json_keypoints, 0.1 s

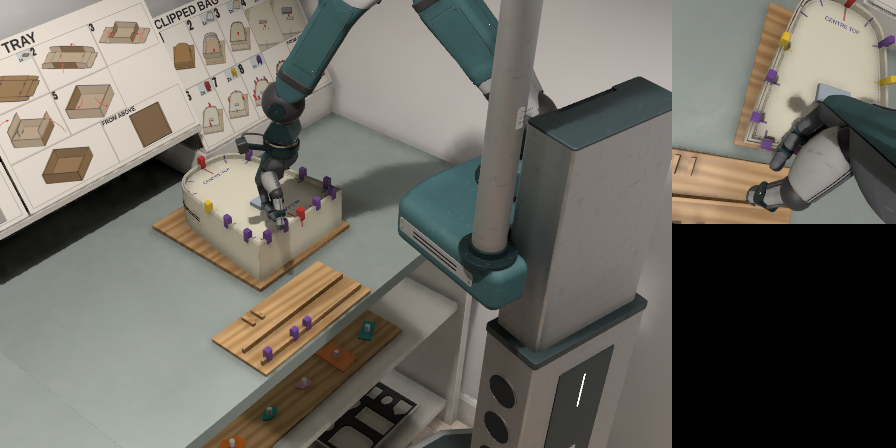R 362 292 940, -54 17 -82, 81 -15 -56, 16, tips 21 8 125, 20 38 111, 6 40 64. Base. Camera -830 993 1979, 65 -46 -60, -57 -82 1
{"arm": {"points": [426.9, 272.3, 1038.7, 347.0, 294.9, 950.1, 376.5, 289.6, 929.6], "thumb": [20.8, 7.7, 124.7], "index": [20.0, 37.6, 111.4], "middle": [5.7, 40.5, 63.7]}, "base": [0.0, 0.0, 0.000]}

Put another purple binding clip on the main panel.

{"arm": {"points": [369.9, 300.9, 1014.3, 288.2, 308.0, 924.8, 318.6, 308.5, 904.5], "thumb": [20.8, 7.4, 124.7], "middle": [5.1, 41.3, 63.7]}}
